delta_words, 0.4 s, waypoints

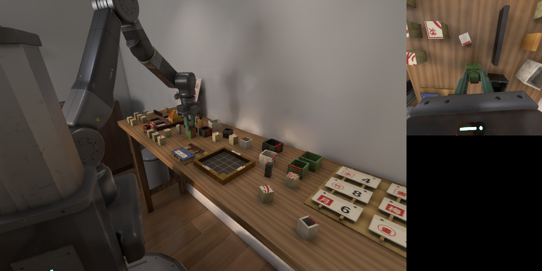R -83 343 876, 0 100 0, 68 0 73, 27. Base. Camera 396, -2 41 91, 100 6 0

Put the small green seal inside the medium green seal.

R up 1 open 20 B500500500
